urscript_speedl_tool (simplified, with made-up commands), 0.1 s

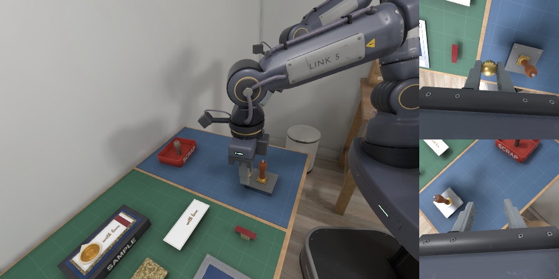R 111 274 584, -57 79 -23, -34 3 94, 50. L 52 338 341, 0 100 0, 39 0 92, 24. Base. Camera 456, -6 55 83, 99 11 0

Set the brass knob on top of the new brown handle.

right: speedl(in_tool([-0.039, 0.209, -0.065, 0.00, 0.00, 0.00]), a=5)
right: rq_move(140)
left: speedl(in_tool([-0.047, 0.206, 0.003, 0.01, 0.00, 0.22]), a=5)
left: rq_move(226)
set_base([0.000, 0.000, 0.00])
